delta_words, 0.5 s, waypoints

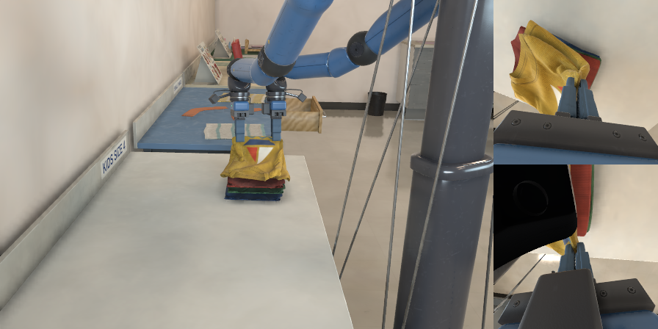R 106 450 1661, 2 99 -14, -15 15 98, 7. L -15 450 1640, 3 99 -14, -15 15 98, 7. Base. Camera 605, 1 31 95, 100 -2 0

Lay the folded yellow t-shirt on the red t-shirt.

R left 5 down 9 away 1 open 1 L left 6 down 9 away 2 tipaway 0 close 1 B500500500
